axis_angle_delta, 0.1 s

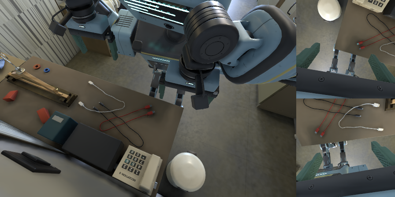R 368 -226 350, 0 0 -100, 0 -100 0, 110. L 454 82 324, 0 0 -100, 0 -100 0, 110. Base. Camera 675 51 669, -49 -16 -86, -30 95 -1

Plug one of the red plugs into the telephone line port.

right position: 0.0 0.0 0.0
left position: -0.3 -0.5 -1.1; rotation: 0.02 -0.14 0.99 5.3; gripper: 7.0
base: 0.0 0.0 0.0
